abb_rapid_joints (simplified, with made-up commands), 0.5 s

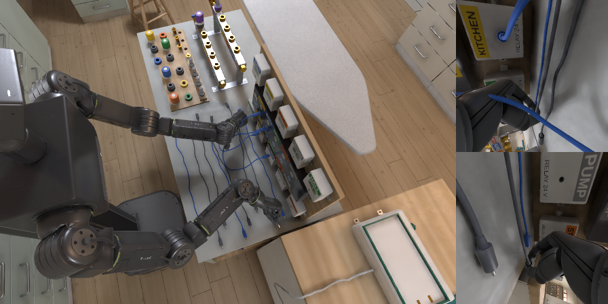R joints 30 10 -37 65 -33 -73 22, 607 -244 26, 1 -74 -67, 100 0 0, 0, tips 7 30 103, 17 48 105, 5 38 53, -9 36 47, -18 35 43. L joints 30 3 -29 61 -41 -69 19, 615 225 23, 1 74 -67, -100 1 0, 1, tips 11 -28 104, 13 -47 106, 5 -37 57, -8 -33 51, -18 -33 46. Torso joints 844. Base. Camera 381 -348 1046, 13 38 -92, 95 -31 0
T_ROB_R: MoveAbsJ [30.1,9.8,-36.7,65.4,-33.0,-72.6,22.4], v10, fine, tool0;
T_ROB_R: g_MoveTo 0.0;
T_ROB_R: Set_thumb [7.0,30.2,102.7];
T_ROB_R: Set_index [16.5,47.6,104.6];
T_ROB_R: Set_middle [5.5,37.8,52.8];
T_ROB_R: Set_ring [-8.5,35.8,47.3];
T_ROB_R: Set_little [-18.1,35.1,42.7];
T_ROB_L: MoveAbsJ [29.6,2.7,-28.8,60.6,-41.0,-68.7,19.4], v10, fine, tool0;
T_ROB_L: g_MoveTo 1.1;
T_ROB_L: Set_thumb [10.9,-28.3,104.2];
T_ROB_L: Set_index [13.4,-47.2,105.7];
T_ROB_L: Set_middle [5.1,-36.8,56.7];
T_ROB_L: Set_ring [-8.0,-33.5,50.9];
T_ROB_L: Set_little [-17.5,-33.0,46.2];
Set_torso [844.5];
Set_base [0.0,0.0,0.0];

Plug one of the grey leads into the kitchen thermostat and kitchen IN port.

T_ROB_R: MoveAbsJ [4.1,21.8,-30.0,108.0,-28.9,-69.8,1.9], v400, fine, tool0;
T_ROB_R: Set_thumb [10.3,44.8,97.3];
T_ROB_R: Set_index [16.6,30.7,96.8];
T_ROB_R: Set_middle [5.5,37.8,52.7];
T_ROB_R: Set_ring [-9.1,36.2,46.9];
T_ROB_R: Set_little [-17.9,35.6,42.3];
T_ROB_L: MoveAbsJ [10.9,17.6,-31.0,99.1,-28.6,-67.8,1.5], v400, fine, tool0;
T_ROB_L: g_MoveTo 0.0;
T_ROB_L: Set_thumb [14.4,-45.9,98.1];
T_ROB_L: Set_index [16.7,-29.7,98.4];
T_ROB_L: Set_middle [5.1,-37.8,52.7];
T_ROB_L: Set_ring [-8.0,-34.0,48.3];
T_ROB_L: Set_little [-17.8,-34.1,43.6];
Set_torso [845.6];
Set_base [0.0,-0.1,0.0];
